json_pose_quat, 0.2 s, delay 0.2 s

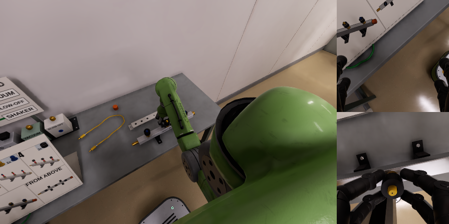R 440 -300 110, 0 0 -100, -29 -96 0, 20, tips 18 -18 146, 18 18 146, -18 18 147, -18 -18 147. L 346 431 109, 50 -35 -79, -73 -66 -18, 126, tips 18 74 147, 18 -74 147, -18 -74 147, -18 74 147. Base. Head -37 52. Camera 92 -45 750, 49 -37 -79, -60 -80 0
{"right": {"position": [0.440, -0.300, 0.110], "rotation": [0.002, 0.989, -0.147, 0.000], "gripper": 0.020, "thumb": [0.018, -0.018, 0.146], "index": [0.018, 0.018, 0.146], "middle": [-0.018, 0.018, 0.147], "ring": [-0.018, -0.018, 0.147]}, "left": {"position": [0.346, 0.431, 0.109], "rotation": [0.049, 0.852, -0.411, 0.320], "gripper": 0.126, "thumb": [0.018, 0.074, 0.147], "index": [0.018, -0.074, 0.147], "middle": [-0.018, -0.074, 0.147], "ring": [-0.018, 0.074, 0.147]}, "base": [0.000, 0.000, 0.000], "head": [-0.648, 0.905]}

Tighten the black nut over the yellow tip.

{"right": {"position": [0.440, -0.300, 0.111], "rotation": [0.002, 0.994, 0.107, 0.000], "gripper": 0.021, "thumb": [0.018, -0.019, 0.147], "index": [0.018, 0.018, 0.147], "middle": [-0.018, 0.019, 0.147]}, "left": {"position": [0.347, 0.431, 0.109]}}
